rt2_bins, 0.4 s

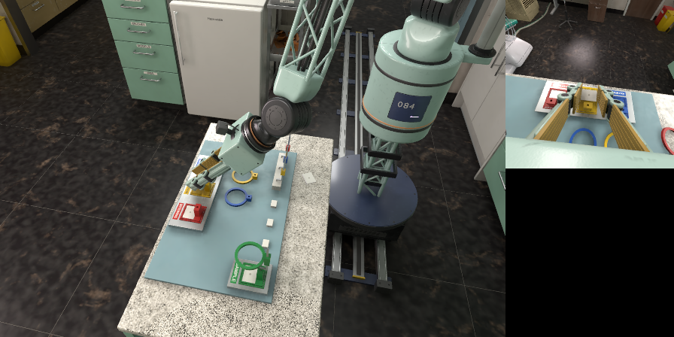R 680 -627 75, 0 -68 -73, -100 0 0, 40. Base. Camera 1276 -342 788, -67 -15 -73, -21 98 0

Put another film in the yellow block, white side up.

0 128 128 124 128 128 128 202 128 128 128
